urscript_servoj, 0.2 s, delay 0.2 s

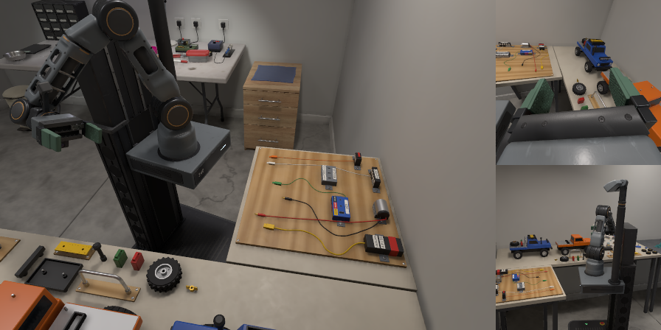R joints 123 12 120 69 106 24, 44 -340 314, 99 -12 -7, -9 -93 35, 94. Torso joints 473. Base. Camera 663 -716 707, -32 71 -63, 92 40 -1
servoj([2.1389, 0.2161, 2.0904, 1.2080, 1.8475, 0.4123])
rq_move(0)
set_torso([0.473])
set_base([0.000, 0.000, 0.0000])

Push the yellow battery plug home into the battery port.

servoj([2.1421, 0.2184, 2.0877, 1.2066, 1.8502, 0.4120])
set_base([0.042, 0.003, 0.1605])
